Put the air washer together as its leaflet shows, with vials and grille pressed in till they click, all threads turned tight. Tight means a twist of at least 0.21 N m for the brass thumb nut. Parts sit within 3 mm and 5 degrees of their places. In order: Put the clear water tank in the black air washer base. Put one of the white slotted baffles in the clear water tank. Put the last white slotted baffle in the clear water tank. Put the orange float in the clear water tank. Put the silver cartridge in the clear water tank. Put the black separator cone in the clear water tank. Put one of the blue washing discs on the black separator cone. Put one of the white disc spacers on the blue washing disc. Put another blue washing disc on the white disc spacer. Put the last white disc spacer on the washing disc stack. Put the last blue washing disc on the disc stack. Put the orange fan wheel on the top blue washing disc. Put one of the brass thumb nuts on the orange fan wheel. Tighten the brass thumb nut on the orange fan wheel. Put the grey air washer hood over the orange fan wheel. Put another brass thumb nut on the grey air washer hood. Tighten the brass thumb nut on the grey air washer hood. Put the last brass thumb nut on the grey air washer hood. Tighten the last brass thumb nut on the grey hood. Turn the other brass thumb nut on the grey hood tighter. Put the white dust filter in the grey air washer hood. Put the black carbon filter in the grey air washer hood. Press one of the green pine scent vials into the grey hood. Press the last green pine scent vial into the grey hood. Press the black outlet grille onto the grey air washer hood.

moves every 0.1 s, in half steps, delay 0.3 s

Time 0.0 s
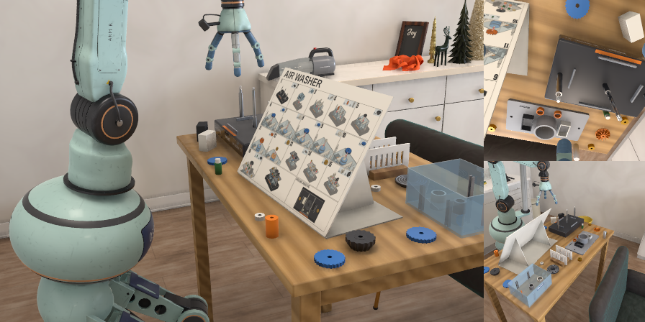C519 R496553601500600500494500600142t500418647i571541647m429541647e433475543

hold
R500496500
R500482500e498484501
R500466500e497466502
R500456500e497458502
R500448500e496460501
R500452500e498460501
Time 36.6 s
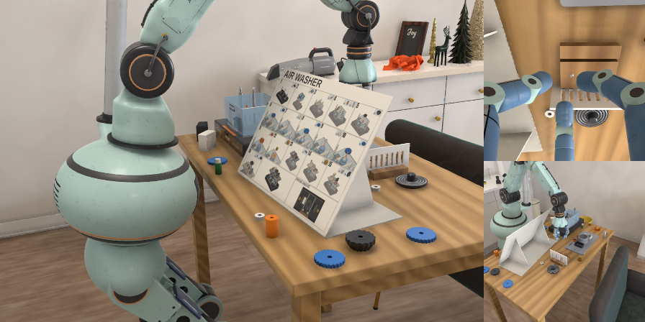C519 R574585575499600500598500478027t500478647i518511647m482511647e503470565

R527524475499498498500
R510520490
hold
hold
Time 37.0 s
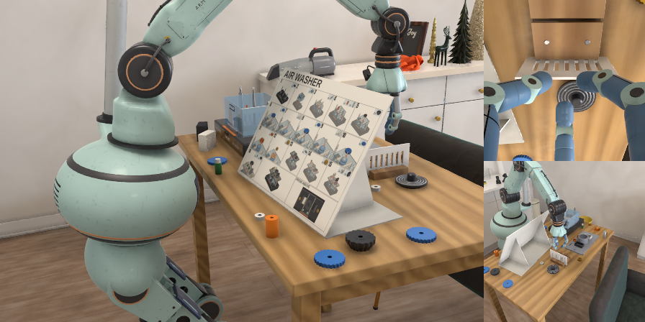C519 R587589563499600500598501478027t500478647i518511647m482511647e513479560

hold
R500512500t500499500i501501500m498501500
R503524500
R503534500
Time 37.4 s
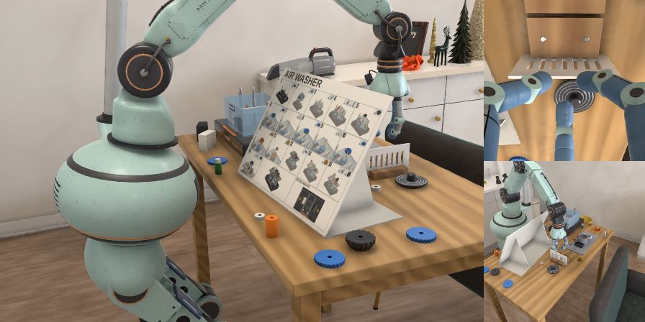C519 R587591563500600500598500479027t500478647i518511647m482511647e514480559

R500538500t500499500i501500500
R500536500
R500526500
R500514500
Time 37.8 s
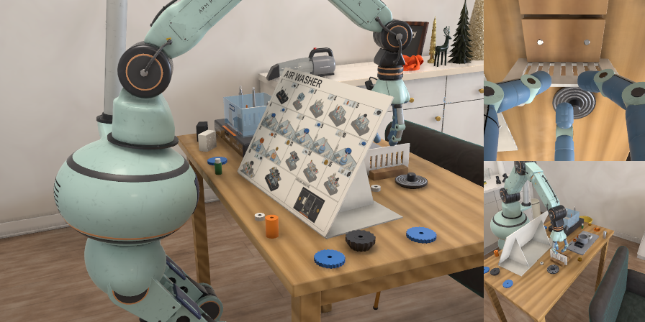C519 R588596563500600500598500479029t500478647i519512647m480512647e516482560

hold
R500500500
hold
Rt500505500i495497500m505497500
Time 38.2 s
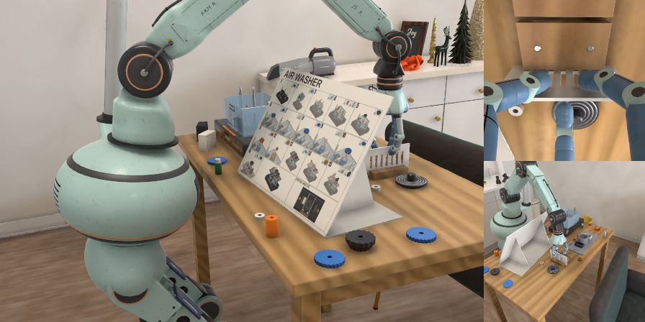C519 R588601563500600500598500479030t500477647i520511647m480512647e519485560

hold
Rt500506500i495497500m505497500
Rt500506500i495497500m505497500
Rt500505500i495497500m505497500
Rt500506500i495497500m505497500
Rt500506500i494497500m505497500
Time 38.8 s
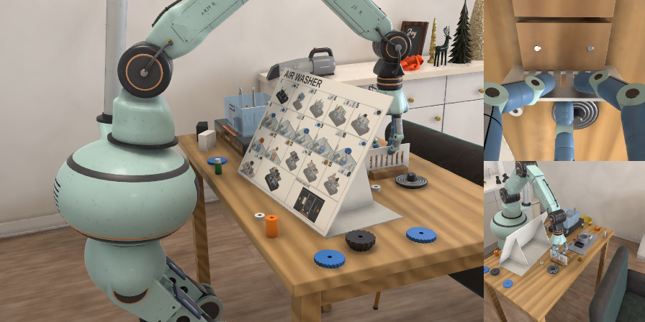C519 R588601563500600500598500479020t500482647i516509647m484509647e519485560

Rt500506500i494497500m505497500
Rt500506499i494497499m501499499
Rt500502499i497498498m504498498
Rt500505497i493496495m509495495
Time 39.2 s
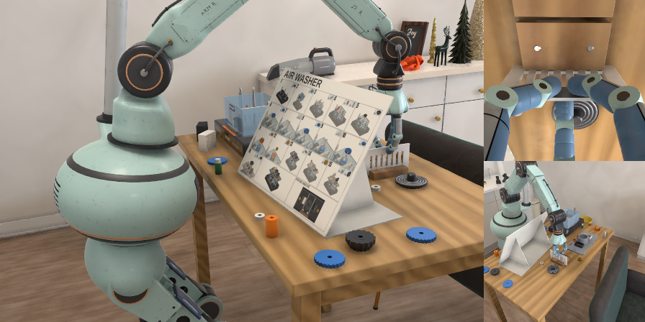C519 R588601563500600500598500479008t500489647i510506647m489506647e519485560

Rt500509495i488493492m515491492
R500498500t500511494i486493491m517490490
R500488500m516491490
R498472501
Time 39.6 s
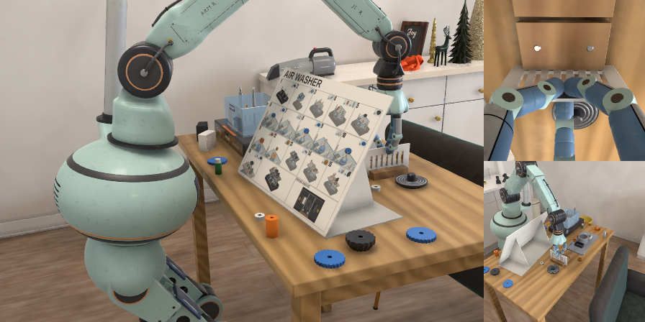C519 R588601563500600500598500479002t500492647i507503646m490506648e519485560

R496446505500498500500
R492426513500490500500
R475430541500472500500
R456446568500452500500
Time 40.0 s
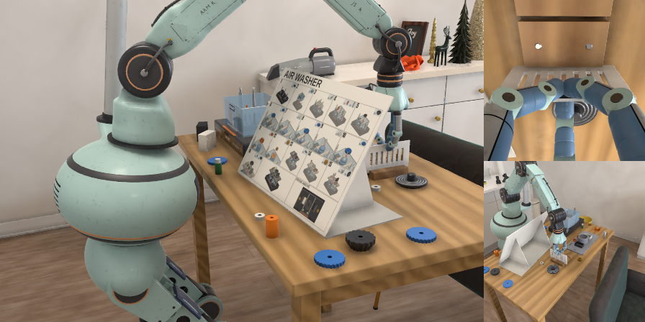C519 R588598563500600500598500479001t500492646i506503646m491506647e517484560

R448460584500440500500
R444470589500436503500
R444474589500436503500
R441474591501434502500m515490490
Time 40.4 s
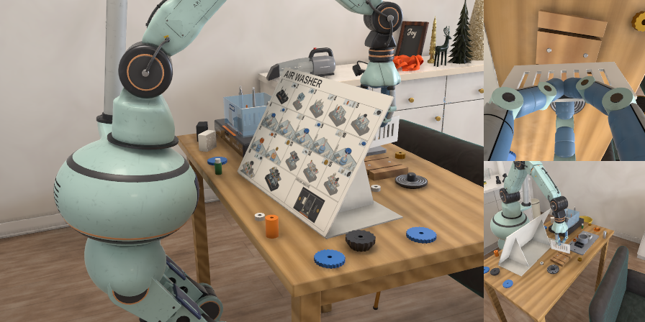C519 R583584571501600500600499499001t500492646i506502646m491506647e509475563

R441474588501436502500
R441476588501436502500
R440476587501434502500
R439474585501434502500
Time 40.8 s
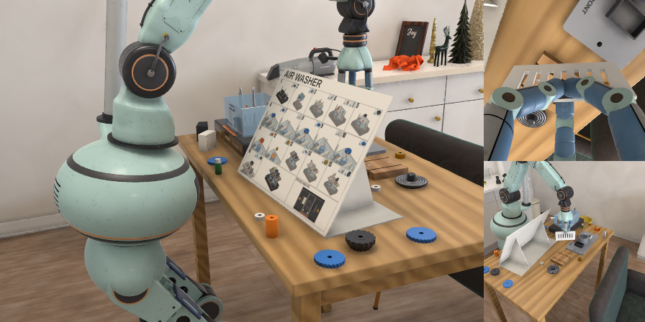C519 R570578591500600500588500547001t500492646i506502646m491506647e499469569

R438474584501436502500
R435474583501434502500
R430474584501432502500
R428474581501432502500
